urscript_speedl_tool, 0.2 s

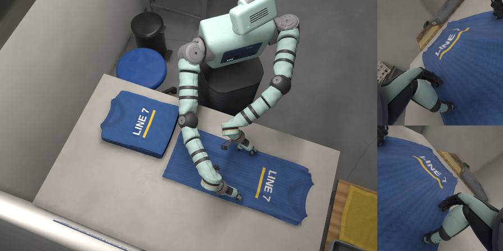R 168 1527 296, 0 100 0, 93 0 -36, 65, tips 13 0 105, 18 78 105, 4 79 105. L 250 1529 506, 0 100 0, -93 0 36, 48, tips 13 -12 105, 18 -70 106, 3 -74 105. Base. Camera 1546, -1 92 39, 100 2 0

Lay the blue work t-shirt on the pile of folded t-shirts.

speedl(in_tool([0.000, -0.001, 0.011, 0.00, 0.00, 0.00]), a=5) # right
rq_move(49) # right
set_thumb([0.000, 0.000, 0.000]) # right
set_index([0.000, 0.000, 0.000]) # right
set_middle([0.000, 0.000, 0.000]) # right
speedl(in_tool([0.000, 0.000, 0.007, 0.00, 0.00, 0.00]), a=5) # left
rq_move(106) # left
set_thumb([0.000, 0.000, 0.000]) # left
set_index([0.000, 0.010, 0.000]) # left
set_middle([0.000, 0.016, 0.000]) # left
set_base([0.000, 0.000, 0.00])
